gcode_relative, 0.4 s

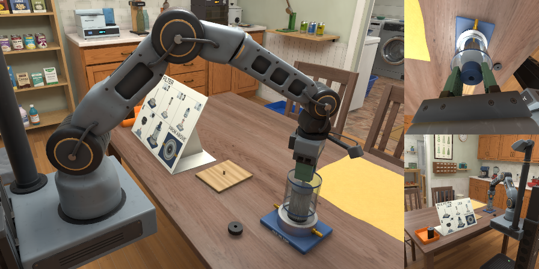R 525 -252 942, 1 0 -100, -91 -41 -1, 39. Base. Camera -44 -634 1358, 50 74 -45, 83 -56 0

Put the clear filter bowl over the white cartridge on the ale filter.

G91 G1 X0.2 Y-0.1 Z-23.3 A0.0 B0.0 C0.0 S29.1
